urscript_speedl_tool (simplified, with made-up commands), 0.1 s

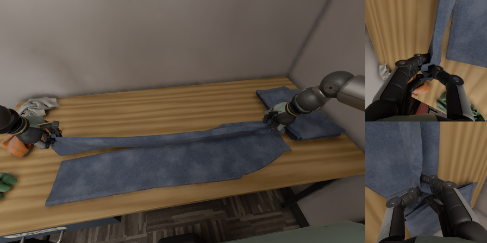R 401 563 489, -6 92 38, -13 -38 91, 1, tips 0 -13 142, 23 -3 144, 0 5 148, -23 -11 141. L -512 523 376, -6 92 38, 13 39 -91, 1, tips 0 11 144, 23 3 144, 0 -8 147, -23 7 141. Base. Head -9 49. Camera 1443, 0 75 66, 100 0 0

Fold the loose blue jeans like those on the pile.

right: speedl(in_tool([-0.001, -0.003, -0.004, 0.00, 0.00, 0.00]), a=5)
right: rq_move(255)
right: set_thumb([0.000, 0.000, 0.000])
right: set_index([0.000, 0.000, 0.000])
right: set_middle([0.000, 0.000, 0.000])
right: set_ring([0.000, 0.000, 0.000])
left: speedl(in_tool([0.000, 0.003, -0.004, 0.00, 0.00, 0.00]), a=5)
left: rq_move(255)
left: set_thumb([0.000, 0.000, 0.000])
left: set_index([0.000, 0.000, 0.000])
left: set_middle([0.000, 0.000, 0.000])
left: set_ring([0.000, 0.000, 0.000])
set_base([0.004, 0.000, 0.00])
set_head([0.00, 0.00])
